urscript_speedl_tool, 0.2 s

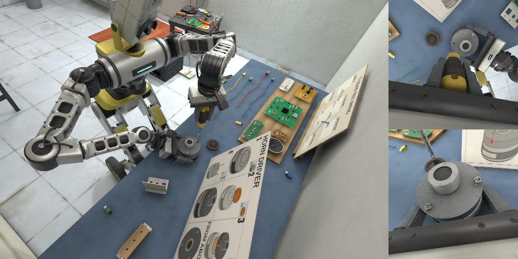R 49 733 494, 86 50 7, 8 0 -100, 92. L 85 547 511, 0 100 -1, -97 -1 -23, 32. Base. Camera 1538, 8 77 64, 99 -10 0

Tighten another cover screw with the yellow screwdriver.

speedl(in_tool([0.000, 0.000, 0.000, 0.00, 0.00, 0.00]), a=5) # right
rq_move(51) # right
speedl(in_tool([0.003, 0.003, -0.008, 0.00, 0.02, -1.33]), a=5) # left
rq_move(214) # left
set_base([0.000, 0.000, 0.00])
